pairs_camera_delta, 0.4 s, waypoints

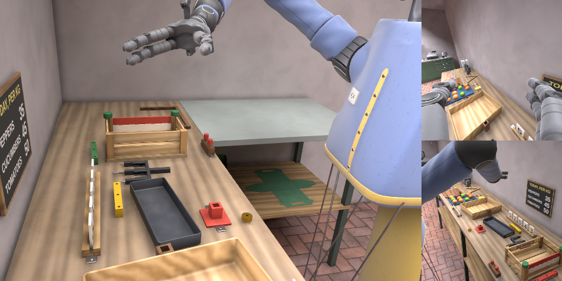R -92 -191 749, -27 51 -82, -95 -3 30, 149, tips 0 -87 177, 15 85 178, -15 85 178. Base. Camera 560, 6 -92 -38

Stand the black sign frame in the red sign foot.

position x=-31 y=+25 z=+67 rotation rx=+0.2 ry=+22.6 rz=-26.9 grip=-29 thumb thumb_x=+0 thumb_y=+24 thumb_z=+6 index index_x=+0 index_y=-19 index_z=+4 middle middle_x=+0 middle_y=-19 middle_z=+4 | base forward=+0 left=+0 turn_left=+0.0
